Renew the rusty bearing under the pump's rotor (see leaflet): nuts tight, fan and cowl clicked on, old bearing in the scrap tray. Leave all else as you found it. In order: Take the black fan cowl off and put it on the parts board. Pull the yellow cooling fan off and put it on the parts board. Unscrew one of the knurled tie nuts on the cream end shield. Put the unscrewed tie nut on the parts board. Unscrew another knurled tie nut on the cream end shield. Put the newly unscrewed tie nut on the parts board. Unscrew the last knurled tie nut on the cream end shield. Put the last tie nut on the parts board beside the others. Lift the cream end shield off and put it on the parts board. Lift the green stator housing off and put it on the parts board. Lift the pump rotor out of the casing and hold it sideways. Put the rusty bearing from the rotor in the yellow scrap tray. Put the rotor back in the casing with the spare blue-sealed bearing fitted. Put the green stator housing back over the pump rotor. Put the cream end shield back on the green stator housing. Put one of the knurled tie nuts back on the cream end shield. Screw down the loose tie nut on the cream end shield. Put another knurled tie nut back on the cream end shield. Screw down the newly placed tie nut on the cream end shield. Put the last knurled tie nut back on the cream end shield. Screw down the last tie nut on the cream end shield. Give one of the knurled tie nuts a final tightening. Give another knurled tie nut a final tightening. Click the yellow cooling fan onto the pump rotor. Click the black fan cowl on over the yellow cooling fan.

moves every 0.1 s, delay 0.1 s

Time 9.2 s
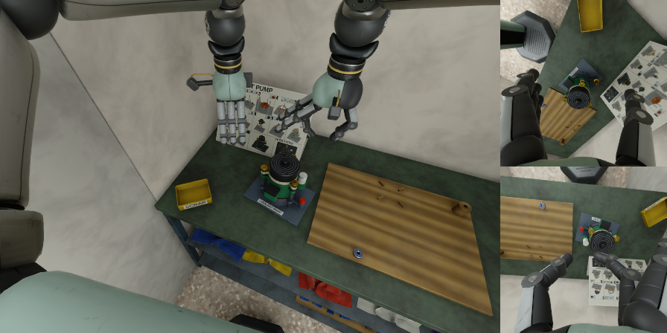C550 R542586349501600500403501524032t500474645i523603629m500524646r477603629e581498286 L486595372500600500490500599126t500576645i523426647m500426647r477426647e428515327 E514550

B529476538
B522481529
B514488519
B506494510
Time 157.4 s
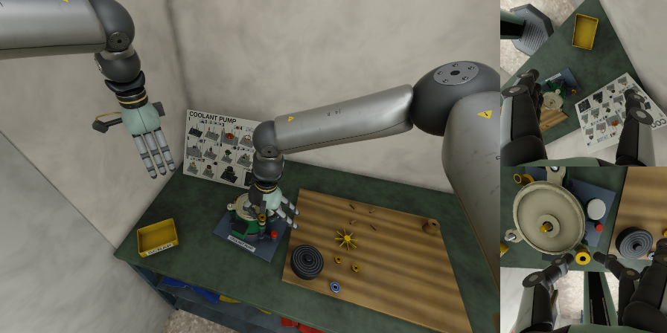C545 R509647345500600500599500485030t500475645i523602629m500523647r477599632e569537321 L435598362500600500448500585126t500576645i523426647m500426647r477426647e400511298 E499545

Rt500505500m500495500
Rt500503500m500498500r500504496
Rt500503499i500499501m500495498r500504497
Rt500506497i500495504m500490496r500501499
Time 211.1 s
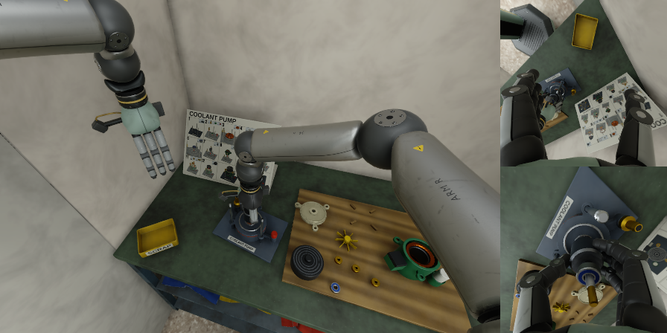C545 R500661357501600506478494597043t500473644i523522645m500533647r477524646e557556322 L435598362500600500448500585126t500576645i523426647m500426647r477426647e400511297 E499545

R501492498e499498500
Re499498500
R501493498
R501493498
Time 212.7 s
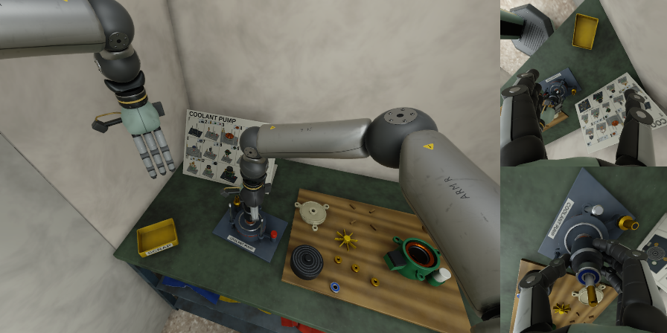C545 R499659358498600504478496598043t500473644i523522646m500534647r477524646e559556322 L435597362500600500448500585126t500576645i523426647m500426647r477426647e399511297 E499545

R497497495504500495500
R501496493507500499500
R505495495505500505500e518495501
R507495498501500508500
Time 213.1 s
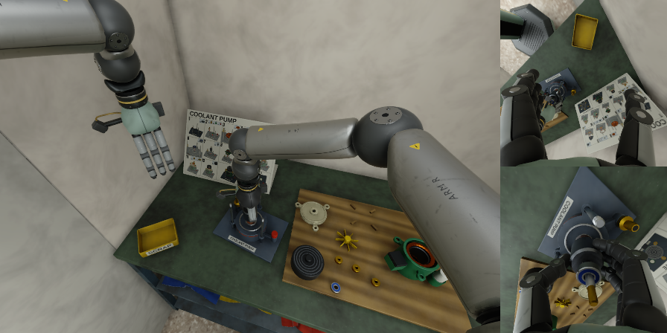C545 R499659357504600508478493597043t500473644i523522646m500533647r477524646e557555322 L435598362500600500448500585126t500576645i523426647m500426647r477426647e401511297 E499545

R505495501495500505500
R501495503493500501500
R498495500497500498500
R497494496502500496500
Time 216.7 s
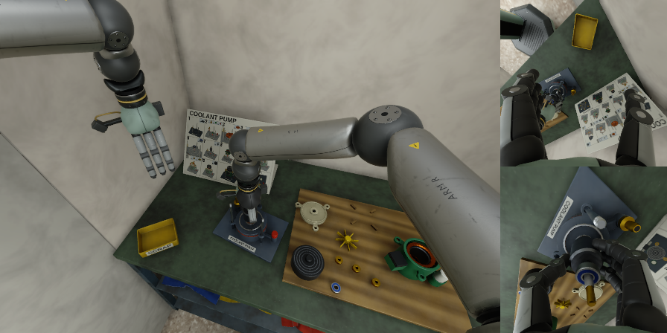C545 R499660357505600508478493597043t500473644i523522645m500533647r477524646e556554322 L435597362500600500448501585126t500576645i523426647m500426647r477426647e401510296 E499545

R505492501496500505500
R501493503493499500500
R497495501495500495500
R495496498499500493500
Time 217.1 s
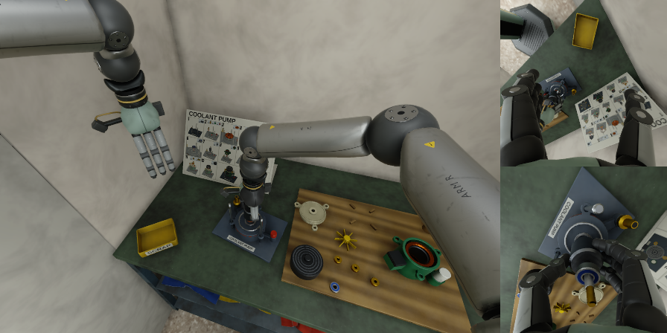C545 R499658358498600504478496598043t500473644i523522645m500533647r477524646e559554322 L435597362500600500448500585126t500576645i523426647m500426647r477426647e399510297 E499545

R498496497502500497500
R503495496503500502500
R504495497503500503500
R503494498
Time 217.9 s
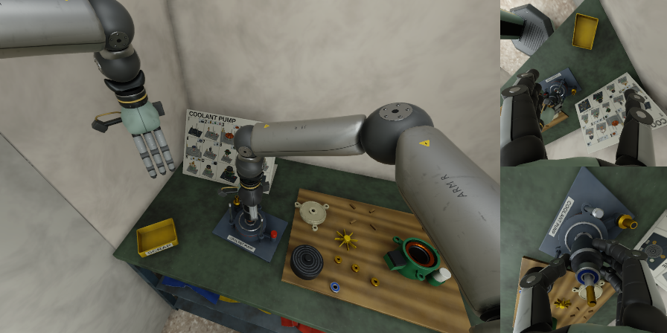C545 R499657358501600506478494597043t500473644i523522645m500533647r477524646e558553322 L435597362500600500448500585126t500576645i523426647m500426647r477426647e400510297 E499545

hold
hold
hold
hold
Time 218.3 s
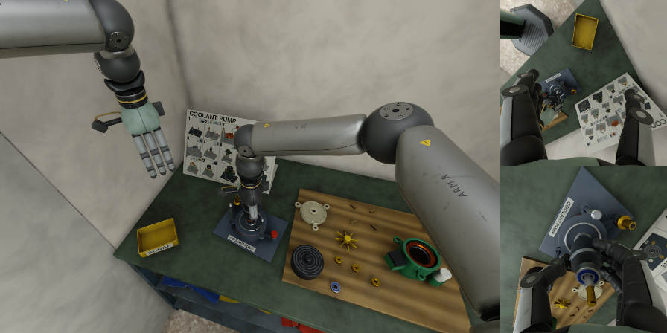C545 R499657358501600506478494597043t500473644i523522645m500533647r477524646e558553322 L435597362500600500448500585126t500576645i523426647m500426647r477426647e400510297 E499545

R501497498
hold
hold
hold
R501488498
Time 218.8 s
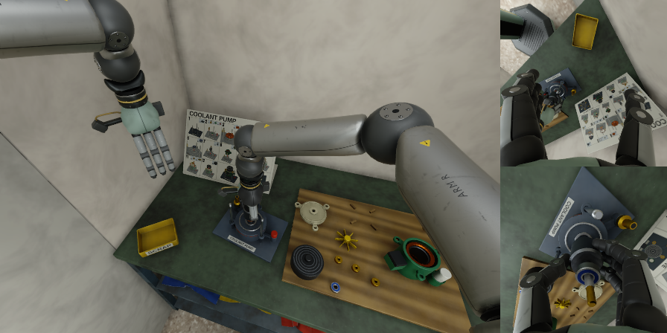C545 R500657358501600506478495597043t500473644i523522645m500533647r477524646e558553322 L435597362500600500448500585126t500576645i523426647m500426647r477426647e400510297 E499545

R501479499
R501473499
R501470499e500482499
R501462499e502478499
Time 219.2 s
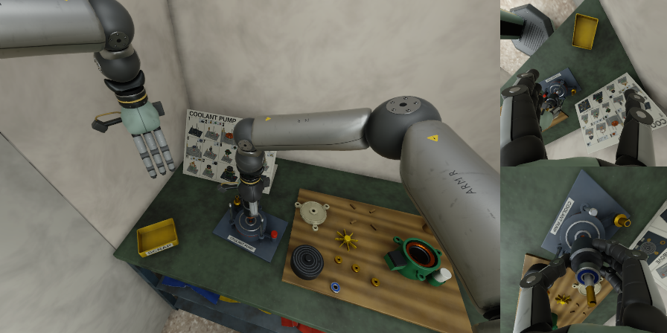C545 R500651358501600506478494597043t500473644i523522645m500533647r477524646e559550322 L435597362500600500448500585126t500576645i523426647m500426647r477426647e400510297 E499545

R501453499e503476498
R501449499e500467496
R502453498e498465494
R501460500e498471494
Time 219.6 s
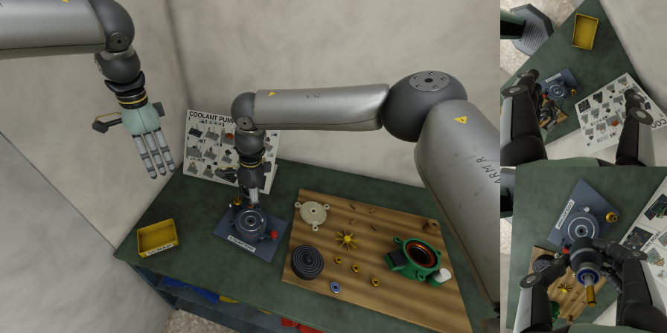C545 R500634358501600506478494597043t500473644i523522645m500533647r477524646e561539321 L435598362500600499448500585126t500576645i523426647m500426647r477426647e400511297 E499545

R501473499i500486496m500471490r500483495e498483496
R501486498e498492498
Re498499500
hold
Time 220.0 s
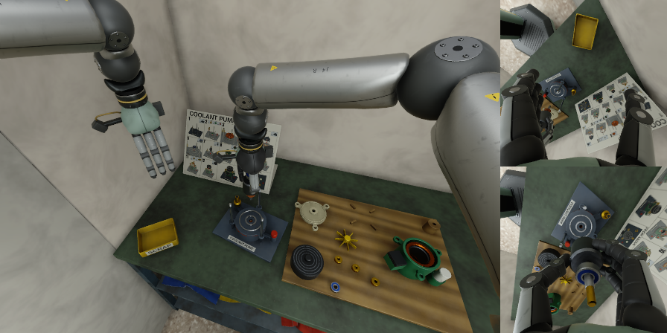C545 R500622358501600506479494598043t500473644i523522646m500533646r477524646e561530320 L435597362500600500448500585126t500576645i523426647m500426647r477426647e400511297 E499545

R501497499
B500499500
B497491500
B492477500
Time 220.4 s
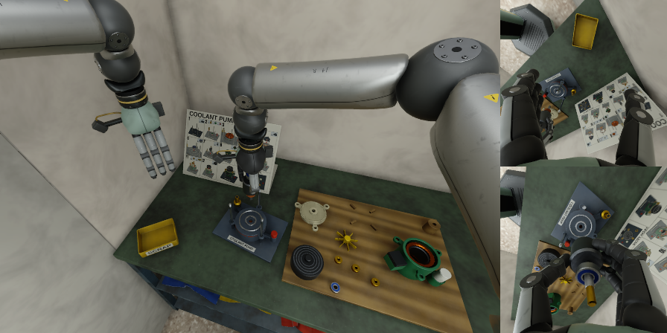C545 R500623358502600506479495598043t500473644i523522646m500533646r477524646e561530319 L435598362500600500448500585126t500576645i523426647m500426647r477426647e400511297 E499545

B489467500
B489466500
B493476500
hold
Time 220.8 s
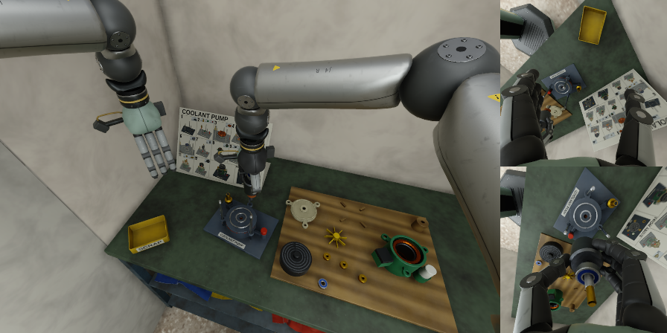C545 R501623358501600506479495598043t500473644i523522646m500533646r477524646e563530319 L436597362500600500448500585126t500576645i523426647m500426647r477426647e401510297 E499545

hold
hold
hold
hold
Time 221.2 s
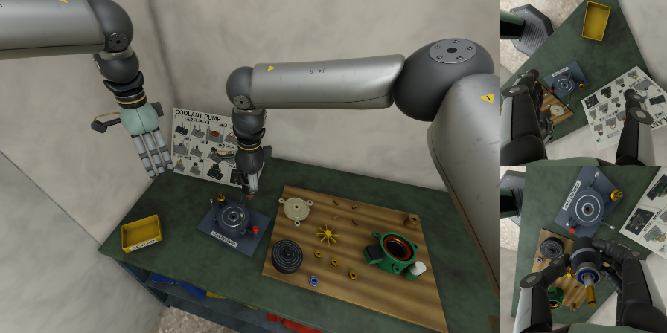C545 R499623358501600506479495598043t500473644i523522646m500533646r477524646e560531320 L434598362500600499448501585126t500576645i523426647m500426647r477426647e399511297 E499545

hold
hold
hold
hold
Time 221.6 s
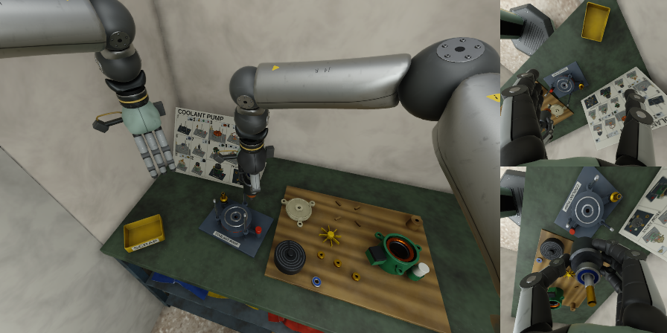C545 R500623358501600506479494598043t500473644i523522646m500533646r477524646e562530320 L435597362500600500448500585126t500576645i523426647m500426647r477426647e400510297 E499545

hold
R498496499 L498499499r500499500
L501498497r500493497
Lr500486493
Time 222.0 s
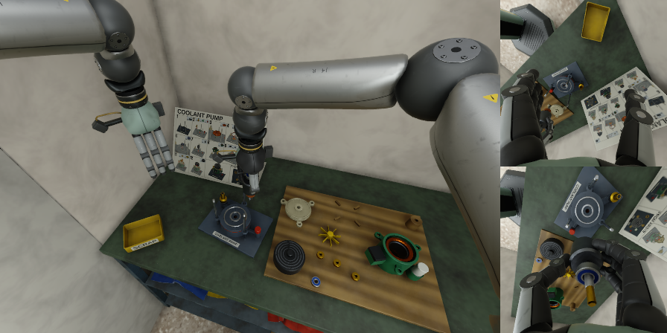C545 R500623358502600506479495598043t500473644i523522646m500533646r477524646e562530319 L435598362500600499448501585126t500576645i523426647m500426647r477426647e401511297 E499545

Lr500482490
Lr500479487
Lr500485489
Lr500489492
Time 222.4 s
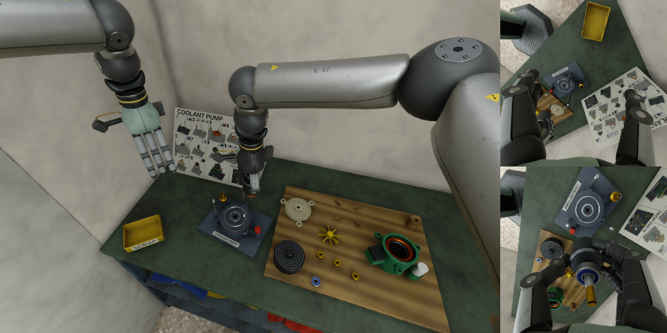C545 R500623358501600506479494598043t500473644i523522646m500533646r477524646e561530320 L435597362500600500448500585126t500576645i523426647m500426647r477408637e400510297 E499545

hold
hold
R502487498e499490497 L509499498501501498500t500497500i500503500m500503500
R505478498501500502500e505483495 L519500499501502496500t500494500i500506500m500506500
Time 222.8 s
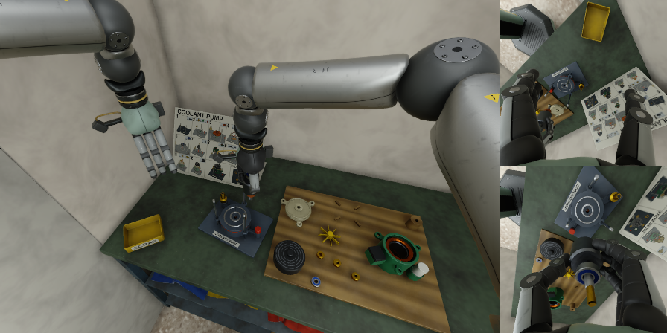C545 R500623358502600506479495598043t500473644i523522646m500533646r477524646e562530319 L435597362500600500448500585126t500576645i523426647m500426647r477398629e400511297 E499545

R516469498503500508500e534481491 L529502499501503492500t500491500i500509500m500509500
R530468497504500515500e565494488 L538503499502505487500t500489500i500510500m500510500
R540476497506500520500e586510481 L544503500503507482500t500490500i500511500m500511500
R545486497507501523500e591522472 L546503501503508478500t500492500i500511500m500511500
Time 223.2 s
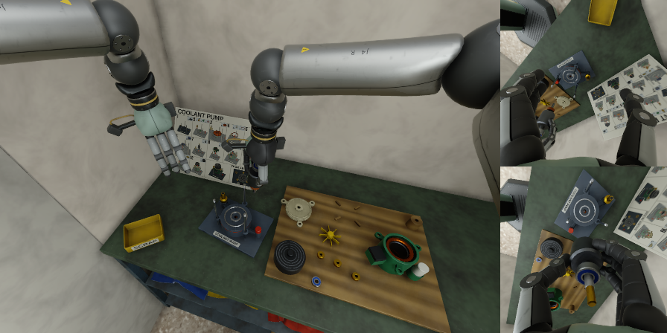C545 R506613358490599509479489597043t500473644i523522646m500533646r477524646e577524316 L447599363512599501453505588114t500567645i523435647m500435647r477397629e400513298 E499545

R544493496506501524500e585529463 L544504501503509475500t500494500i500511500m500511500
R540494497507500525500e578532454 L541505501504509473500t500494500i500511500m500511500
R535495496507500525500e565535450 L537505501504509473500t500494499i500511500m500511500
R534494497507500525500e554532447 L535504500504510473500t500493499i500511500m500511500
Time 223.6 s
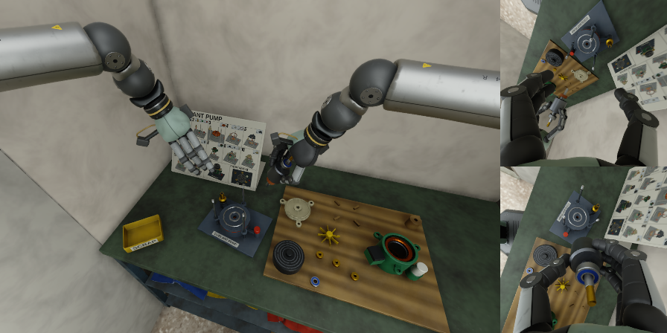C545 R522610357456588518486474596043t500473644i523522646m500533646r477523646e614536300 L466601364546589502468514594093t500559646i523448647m500448647r477397629e390525298 E499545

R535496496507500525500 L535504500504510472500t500492499i500511500m500511500
R534496497507500525500 L535504501504510472500t500491500i500512500m500512500
R535497497507500525500 L536506502504510472500t500490500i500512500m500512500
R535497498507501525500 L537506502504510472500t500490500i500506500m500506500
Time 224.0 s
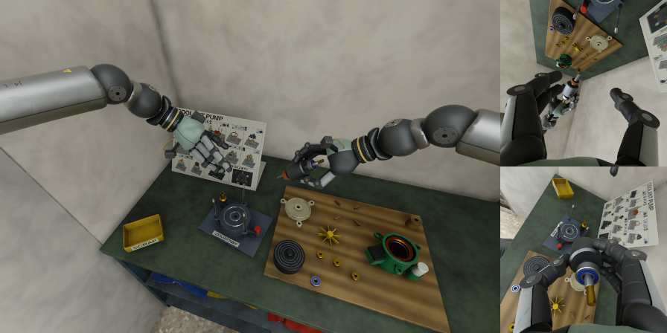C545 R536608357427563525499462592043t500472644i523521646m500533646r477523646e635549277 L482602365577564497489518598072t500551645i523461647m500461647r477397629e386541300 E499545

R537497497507501525500 L538506502503509472500t500490500i500505500m500505500
R538496497507500525500 L540506502503509473500t500491500i500504500m500504500
R541495497507500523500 L542507502504509474500t500490500
R541495497507500520500 L545507501504508475500t500497499i500503499m500503499
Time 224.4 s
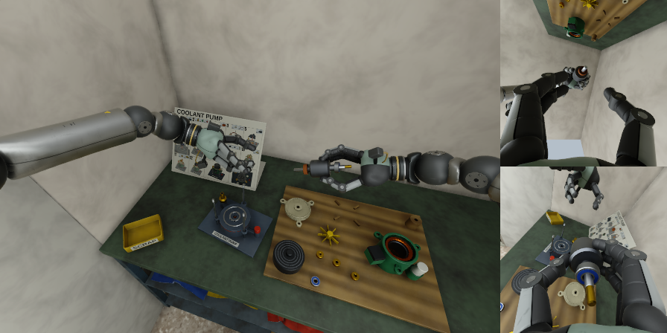C545 R552607356409529530515456588043t500472644i523521646m500533646r477523646e641557261 L500604367595529486510513599054t500540645i523469647m500469647r477397629e393561305 E499545

R532495496505500515500 L545505499503507478500t500486497i500512497m500512497r500504503
R521495496503500509500 L543503498502506482500t500498500i500500499m500500499r500500499
R508494498 L534501496501504488500t500496501i500498501m500498501r500499499
R500495498 L525500495501502493500t500500501
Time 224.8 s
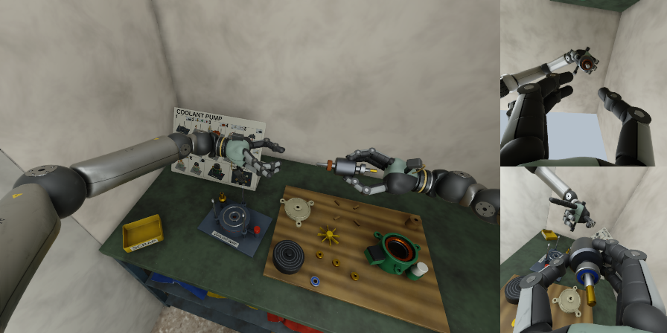C545 R567606355405506531525455586043t500472644i523521646m500533646r477523646e641561258 L519606367597499476524502597037t500531644i523477645m500477645r477400631e412579311 E499545

R496496498 L519498495i500497501m500497501r500499500
L517498495
L516498495
L517498494
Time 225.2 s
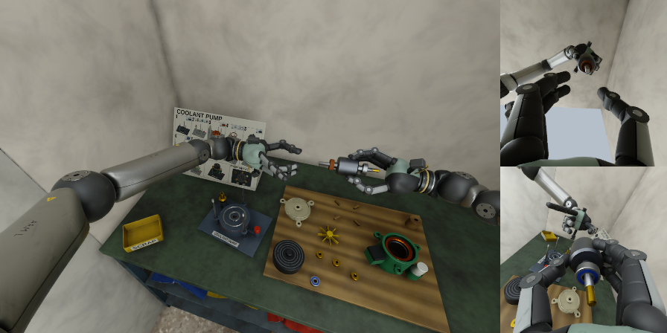C545 R567606355405506531526455585043t500472644i523521646m500533646r477523646e641561258 L530606366596493474526500596042t500531645i523471647m500471647r477397629e421583312 E499545

L515498494
L513498494
L507498496
hold
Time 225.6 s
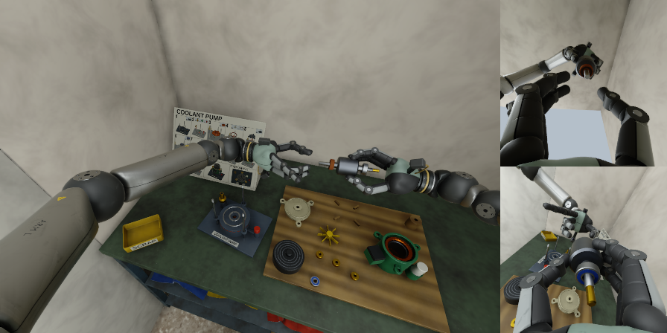C545 R567606355405505531526455585043t500472644i523521646m500533646r477523646e641561258 L537606365596493474526500596043t500531645i523471647m500471647r477398630e425583313 E499545

hold
hold
hold
L498498497
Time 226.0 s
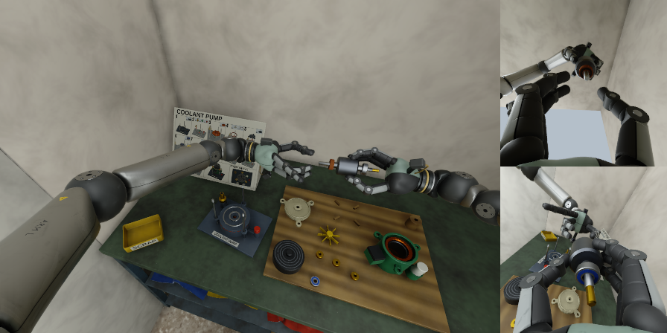C545 R567606355405506531526455585043t500472644i523521646m500533646r477523646e641561258 L538606365596493474526500596043t500531645i523471647m500471647r477398630e426583313 E499545

R498496498
hold
hold
hold
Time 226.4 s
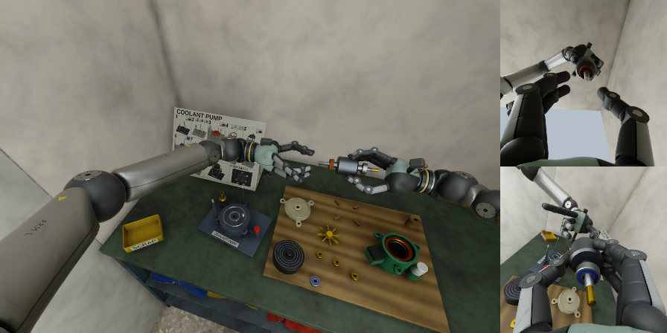C545 R567606355405506531526455585043t500472644i523521646m500533646r477523646e641561258 L538606364596493474526500596043t500531645i523471647m500471647r477398630e425583313 E499545

L507499498500500499500
L516500498500500498500
L523499495
L525498493500500499500
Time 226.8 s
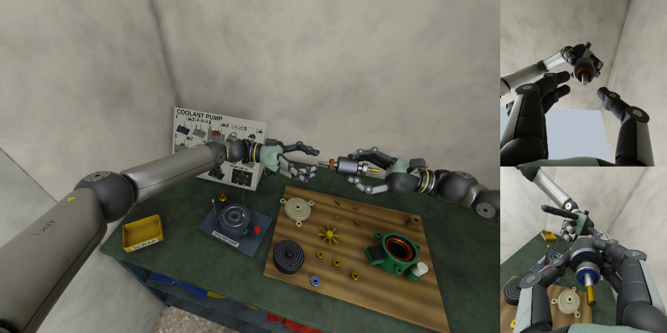C545 R567606355405506531526455585043t500472644i523521646m500533646r477523646e641561258 L543606364596492474526500596043t500531645i523471647m500471647r477398630e429584313 E499545

L522497493
L516497493
L508497495
L501498497
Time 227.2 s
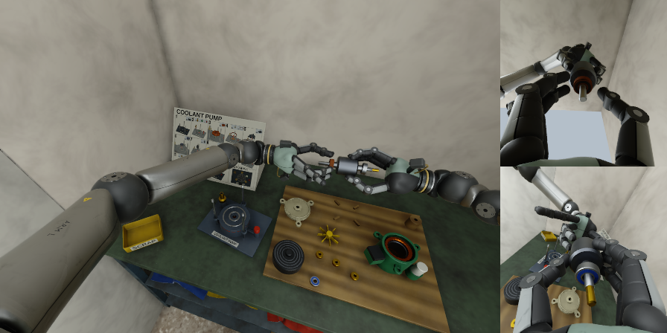C545 R567606355405505531526455585043t500472644i523521646m500533646r477523646e641561258 L552606362596491473527500596043t500531645i523471647m500471647r477398630e436585313 E499545

hold
hold
Lt500498500i500502500m500502500
Lt500495500i500506500m500506500
L499498498500501500500t500492500i500509500m500509500
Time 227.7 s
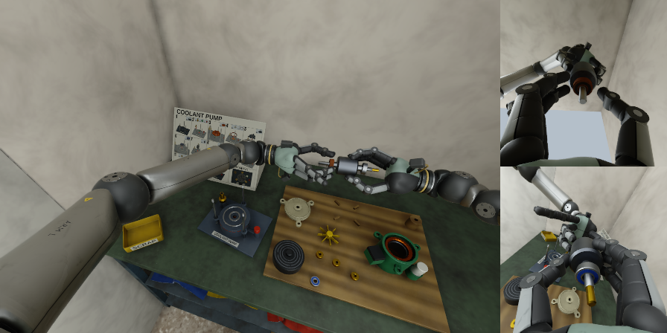C545 R567606355405506531526455585043t500472644i523521646m500533646r477523646e641561258 L552606362596491474526500596041t500531645i523472647m500472647r477398630e436585313 E499545

Lt500489500i500511500m500511500
Lt500488500i500512500m500512500
Lt500488500i500507500m500500499
Lt500498500i500506500
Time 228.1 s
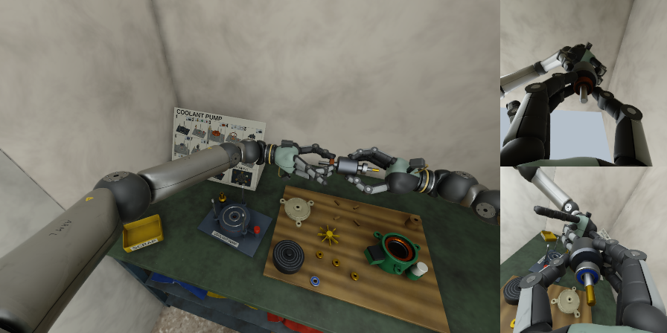C545 R567606355405506532526455585043t500472644i523521646m500533646r477523646e641561258 L552606362596491473527500596023t500521645i523483647m500480648r477398630e437585313 E499545

Lt500493498i500506498m500509497
Lt500481491i500517493m500523493r500503502
Lt500474486i500522489m500527490r500506505
Lr500506505
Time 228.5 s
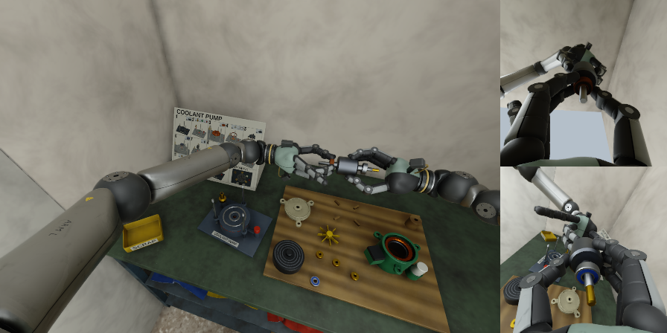C545 R567606355405506532526454585043t500472644i523521646m500533646r477523646e641561258 L552606362596491473527500596020t500519645i523486647m500481647r477400631e437585313 E499545

L499499498t500471484i500522489m500527488r500506505
Lt500469482i500525488m500530487r500506505
Lt500466480i500527486m500533485r500507505
Lr500506504
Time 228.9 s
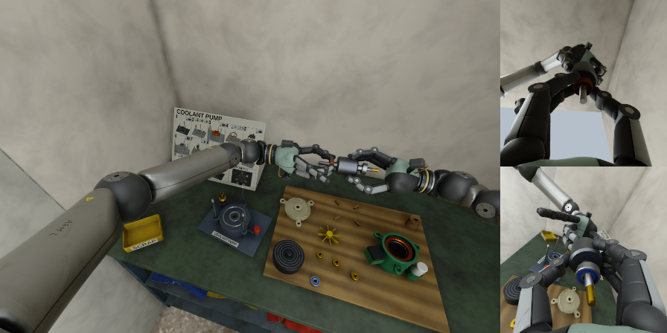C545 R567606355405506531526454585043t500472644i523521646m500533646r477523646e641561258 L552606362596491473527500596019t500517644i523486646m500481647r477406637e437585313 E499545

hold
Lt500467480m500533484r500504502
Lr500504502
L497498498r500505503
L496499498r500505503
L494499499t500469482i500526487m500532486r500505502
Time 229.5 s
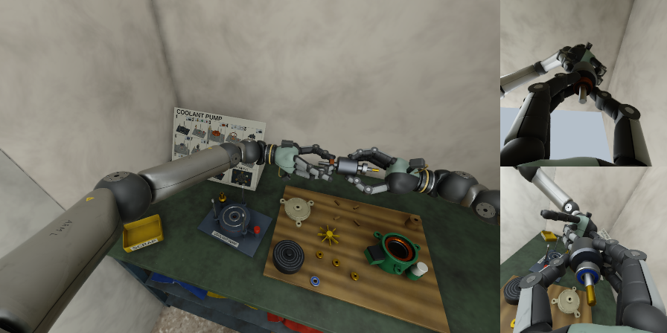C545 R567606355405506531525455585043t500472644i523521646m500533646r477523646e641561258 L552606362596491473527500596019t500517644i523486646m500480647r477415642e437585313 E499545

L493499500t500474487i500521490m500527489
L493499500t500471484i500523488m500529487r500502501
L495499500500499500500t500468482i500526487m500532485r500503501
Lt500467480i500528486m500534484
